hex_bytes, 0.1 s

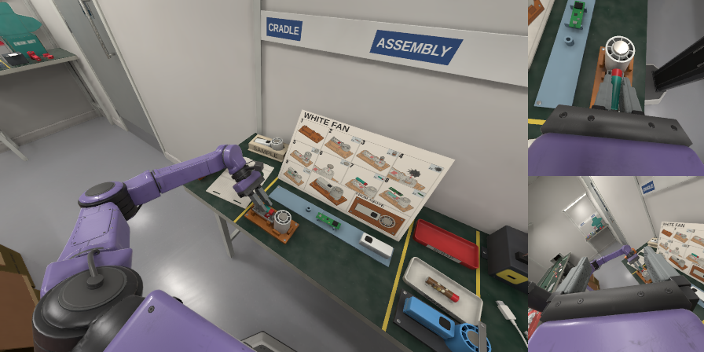R 276 115 54, -58 7 81, 77 36 53, 94. L 4 561 405, 57 68 -45, -62 0 -79, 18. Base. Camera 1544, 0 72 70, 100 0 0

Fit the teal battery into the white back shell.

8008008008008008000007EA7F780E800800800D87800800800
